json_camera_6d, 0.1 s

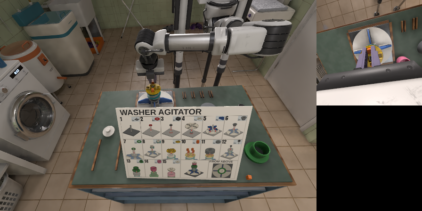R -26 -118 672, 6 39 92, 100 -5 -5, 11. Base. Camera 627, -7 -62 -78
{"arm": {"position": [-0.026, -0.118, 0.672], "rotation": [-0.023, -0.918, 0.395, 0.998, -0.045, -0.048], "gripper": 0.011}, "base": [0.000, 0.000, 0.000]}

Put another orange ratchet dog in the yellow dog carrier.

{"arm": {"position": [-0.026, -0.116, 0.675], "rotation": [-0.022, -0.918, 0.395, 0.998, -0.045, -0.048], "gripper": 0.000}, "base": [0.000, 0.000, 0.000]}
